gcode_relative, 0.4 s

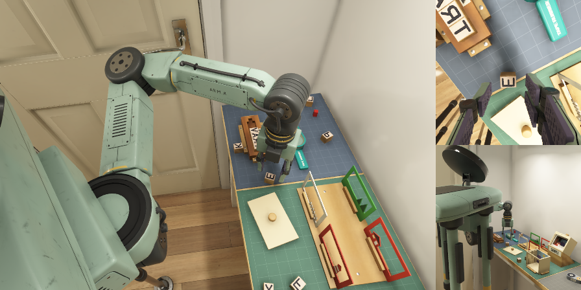R 578 -26 66, 0 0 -100, 46 -89 0, 46. Camera 281 -219 635, 34 49 -80, 77 -64 -6

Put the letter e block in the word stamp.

G91 G1 X-0.5 Y0.2 Z-30.2 A0.2 B-0.4 C1.8 S39.3
